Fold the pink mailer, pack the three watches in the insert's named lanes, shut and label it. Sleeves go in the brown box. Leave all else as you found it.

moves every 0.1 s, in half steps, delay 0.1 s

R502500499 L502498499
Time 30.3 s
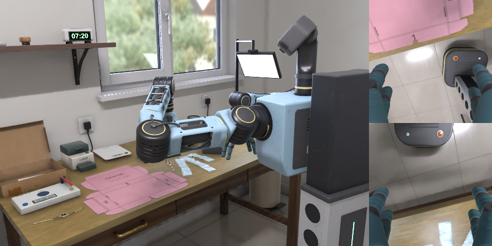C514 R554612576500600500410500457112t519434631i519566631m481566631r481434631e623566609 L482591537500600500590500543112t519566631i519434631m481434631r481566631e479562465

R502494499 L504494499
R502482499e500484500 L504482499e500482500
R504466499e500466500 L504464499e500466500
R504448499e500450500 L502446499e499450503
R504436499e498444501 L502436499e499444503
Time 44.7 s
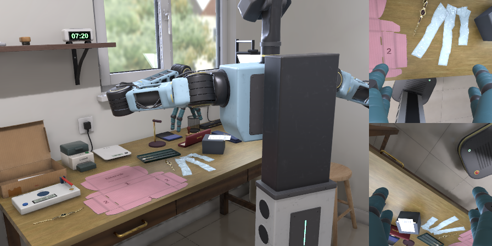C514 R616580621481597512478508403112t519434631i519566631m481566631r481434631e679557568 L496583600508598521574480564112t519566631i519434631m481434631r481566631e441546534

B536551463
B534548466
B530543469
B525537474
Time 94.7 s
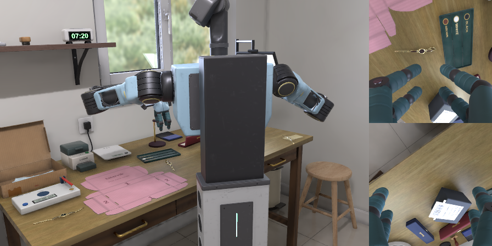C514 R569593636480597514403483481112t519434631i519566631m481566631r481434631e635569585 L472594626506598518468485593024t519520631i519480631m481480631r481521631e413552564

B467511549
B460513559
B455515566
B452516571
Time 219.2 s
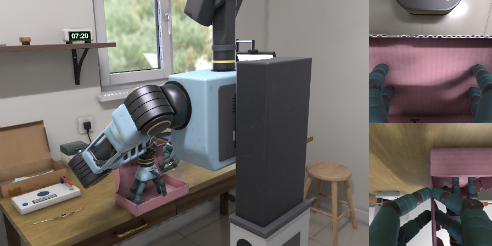C514 R473623571441557443569500428000t519494629i519508631m481512629r481495629e575571576 L463640535500600500427500431112t519566631i519434631m481434631r481566631e435580464

R508498500t500496500i500504500m500504500r500496500
R511498500t500488500i500512500m500512501r500488500 Lt499496502
R511500500t500474500i500524500m500528501r500472500
R513500498t500469500i500526500m500537500r500464499
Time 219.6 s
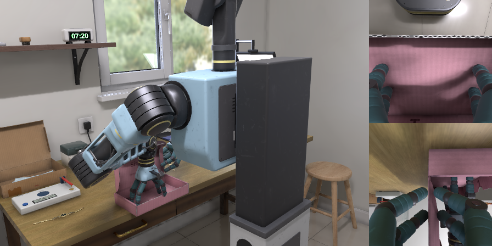C514 R475622572441557443569500428013t519486630i519515631m481520629r481487630e576570576 L463640535500600500427500431112t518566631i519434631m481434631r481566631e435580464

R511502497t500480501m500529500r500477501
R510500498m500508500r500490500
R510500498t500499501m500494501r500500501
R508500497m500489500
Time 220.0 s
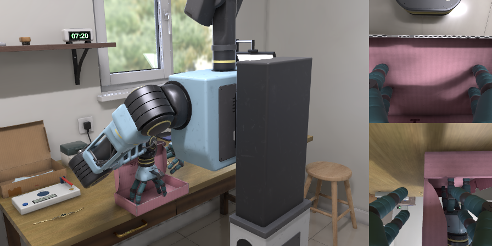C514 R477622571441557443569500428060t519461631i519537631m481546631r481461631e578570576 L463639535500600500427500431112t518566631i519434631m481434631r481566631e435580464

R507500495t500501500m500492500 Lt500496501
R505500494
R504500493
R504500493
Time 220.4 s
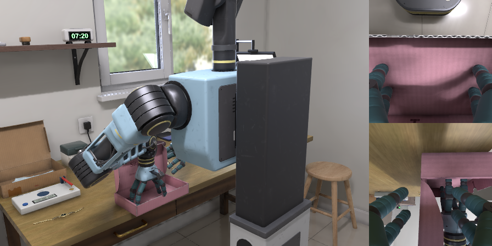C514 R478622571441557443569500428059t519462631i519538631m481539631r481462631e579570576 L463640535500600500427500431112t518566631i519434631m481434631r481566631e435580464

R508500494
R520496505
R533492520 Lt500496502m500503502
R544488532
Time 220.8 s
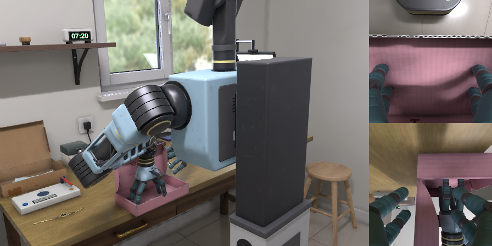C514 R481622571441557443569500428059t519462631i519538631m481538631r481462631e582569576 L463640535500600500427500431112t518566631i519434631m481434631r481566631e435580464

R551484539 Lr500497502
R553482540
R551482539
R535488530
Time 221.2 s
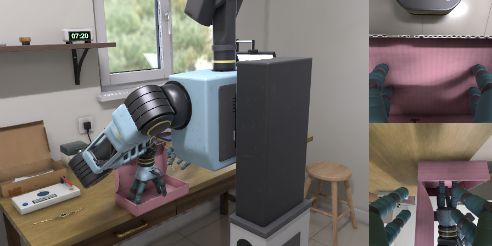C514 R488620577441557443569500428059t519462631i519538631m481538631r481462631e586566576 L463639535500600500427500431112t518566631i519434631m481434632r481566631e435580464

R519494515500500500500
hold
Lm500502500r500497501
hold
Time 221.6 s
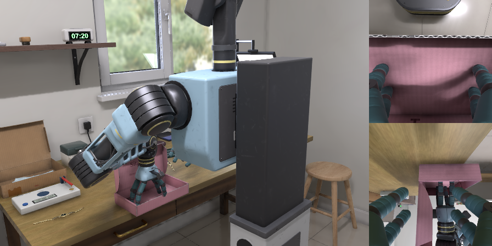C514 R492619580441557443569500428059t519462631i519538631m481538631r481462631e589564576 L463639535500600500427500431112t519566631i519434631m481434631r481566631e435580464

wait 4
R497502497
hold
Lr500496500
hold
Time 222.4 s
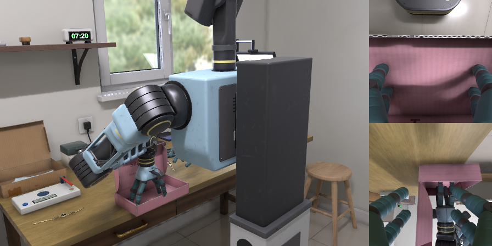C514 R492619580441557443569500428059t519462631i519538631m481538631r481462631e588565576 L463639535500600500427500431112t519566631i519434631m481434631r481566631e435580464

hold
L498510496i500504501r500497501
L498500496
L500498497r500497502
hold
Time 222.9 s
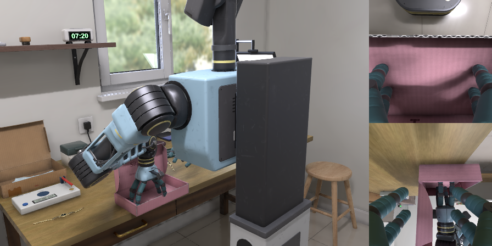C514 R492619580441557443569500428059t519462631i519538631m481538631r481462631e588565576 L463639535500600500427500431112t518566631i519434631m481434631r481565630e435580464

L496502502i500503501
L490502507t501498500m500502501r500498501
L482502516i500502501r500499501
L474502525500502500500t500499500
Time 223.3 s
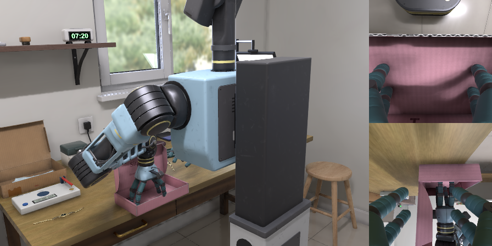C514 R492619580441557443569500428059t519462631i519538631m481538631r481462631e589564576 L463639535500600500427500431112t519564632i519435631m481434631r481565631e435579464

L470502530i500501501m500502501
L470502530t499500500
L474502525501502501500r500499500
L480502519t500501500r500500499
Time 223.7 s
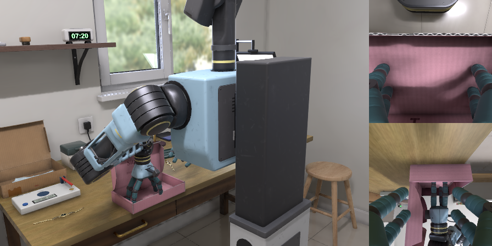C514 R492619580441557443569500428059t519462631i519538631m481538631r481462631e589564576 L458639540500600499427500432112t519564631i519435632m481435631r481565632e436578468

L485502513t500501500i500501500m500501501
L489502506500502500500i500499500
Lt500501500
L499502499500500500500r500501501
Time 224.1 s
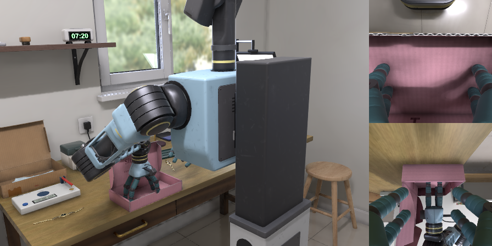C514 R492619580441557443569500428059t519462631i519538631m481538631r481462631e589564576 L456639543500600500426500433112t519565631i519435632m481434632r481565631e436577469

Lm500501500
hold
R501496499t500505500i500495500m500495500r500506500 Li500499499
R510482498r500510500 L498494496
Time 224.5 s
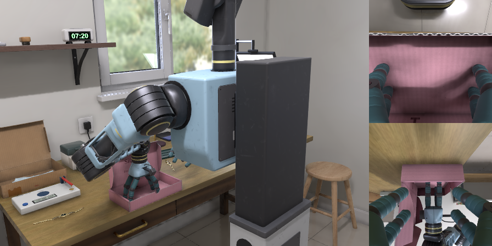C514 R492619580441557443569500428059t519462631i519538631m481538631r481462631e589564576 L456639543500600500426500433112t519566631i519435632m481435632r481566632e436577469

R518462498501500499500t500505500i500495500m500495500r500505500 L500484494r500500499
R528442496507506493500t500505500i500495500m500495500r500505500 L500474494m500500499
R535428494512514484500t500505500i500495500m500495500r500503500 L503466494m500499499
R535418489519524471500i500495500m500495500 L511454488
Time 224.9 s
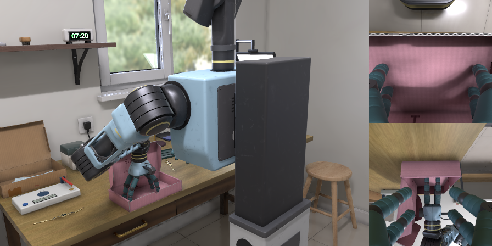C514 R494614580441559444568500427049t519468631i519533631m481533631r481469631e592561576 L456637543500600500426500433112t519566631i519434631m481435632r481566631e435577469

R531412485525532461500t500503500i500495500m500495500r500506499 L519438479m500499500
R519410479529538454500t500510498i500486497m500486497r500516496 L524418474
R509410476532540453500t500501500i500499500m500499500r500501500 L524400471
R496412472533542452500 L519390474
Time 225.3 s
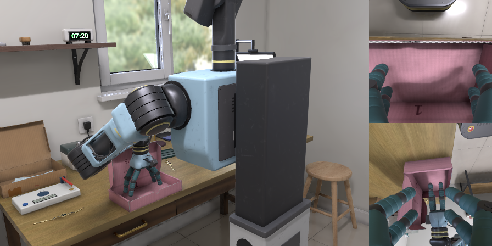C514 R499601579447576462556498417036t519474631i519526630m481526631r481475631e601549576 L458628540500600500426500433112t519566631i519434631m481434631r481566631e433575468

R486416471533542452500t500495501 L512384478
R480424471535544450500r500496501e404498542 L501382482
R478434474533542452500r500498500 L489380482500502500500e474448511
R484454482524532465500 L478382480501514501500e459422503
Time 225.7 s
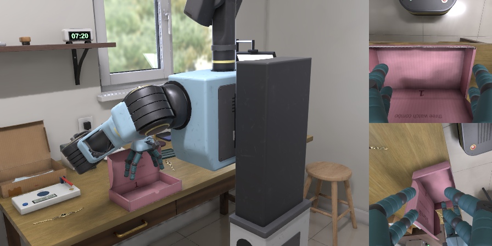C514 R499588575464593488535502406039t519472631i519527631m481527631r481473631e594547580 L461610537500600500426500433112t519566631i519434631m481434631r481566631e430570468

R491474489515518481500 L469384474503528503500e446396491
L457396464507548507500e438386464
L444412451510564507500e439398436
L429440435513574509500e447432405
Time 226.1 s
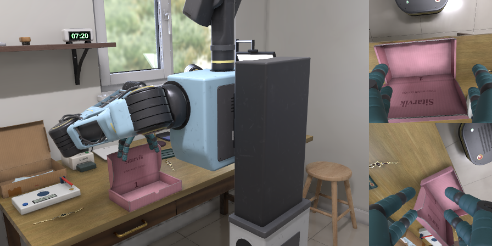C514 R497583573478597503523508403039t519472631i519527631m481528631r481472631e583546584 L456591534498600503418500443112t519566631i519434631m481434631r481566631e422556467

L418466424513580509500e455460380
L413482417515582511500
L415490419513582509500
L420494424515582511500
